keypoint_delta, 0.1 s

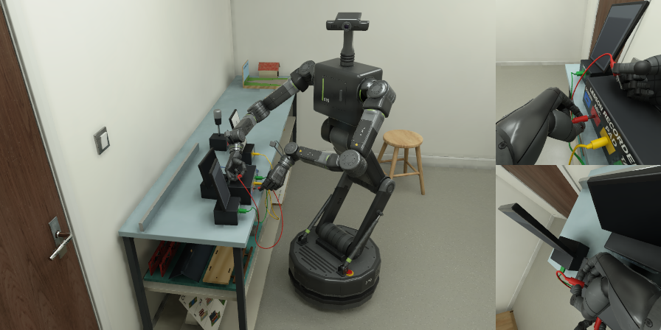R -71 953 1646, 56 34 -75, -76 58 -30, 1, tips 18 35 105, 19 56 107, 7 46 62, -10 43 56, -22 41 50. L 16 1031 1686, -66 75 9, 13 0 99, 0, tips 13 -37 124, 16 -58 126, 7 -45 63, -10 -43 56, -22 -42 50. Base. Camera 1078, -2 47 88, 100 5 0

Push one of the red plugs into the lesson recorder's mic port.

R500501500496502499503496501t503523485i505479484m500500500r500500500l500500501 L498501501498498499498498498t505473488i506530485m500500500r500500500l500500500 B500500500
